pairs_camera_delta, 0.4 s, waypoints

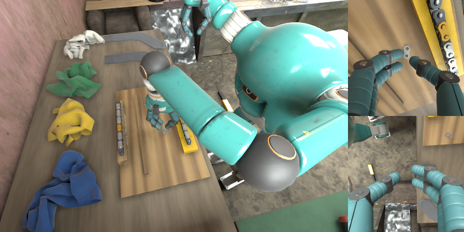R 74 -310 647, 0 61 79, -98 17 -13, 18, tips 0 -18 145, 12 17 146, -12 17 147. L -35 29 602, 4 62 79, 96 20 -20, 9, tips 0 14 145, 12 -13 147, -12 -13 147. Base. Camera 550, 1 -61 -79

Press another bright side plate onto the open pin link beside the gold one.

R: position x=+0 y=+0 z=+0 thumb thumb_x=+0 thumb_y=-1 thumb_z=+0 index index_x=+0 index_y=+0 index_z=+0 middle middle_x=+0 middle_y=+0 middle_z=+0 | L: position x=+0 y=+17 z=+22 rotation rx=+0.0 ry=-0.1 rz=+0.0 grip=+1 thumb thumb_x=+0 thumb_y=+0 thumb_z=+0 index index_x=+0 index_y=+0 index_z=+0 middle middle_x=+0 middle_y=+0 middle_z=+0
